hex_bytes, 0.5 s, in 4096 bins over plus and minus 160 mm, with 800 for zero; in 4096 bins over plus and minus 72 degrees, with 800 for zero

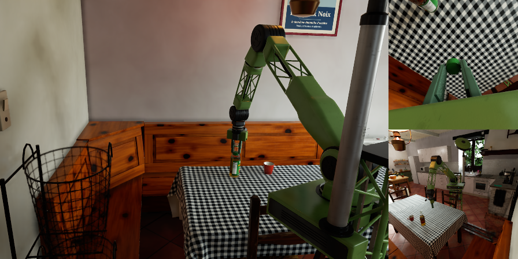R 264 630 1689, 0 100 0, 91 0 -41, 30. Base. Camera 1594, 1 28 96, 100 -3 0

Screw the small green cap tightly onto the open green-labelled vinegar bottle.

CD56AA5D97FF80466BC35800800800
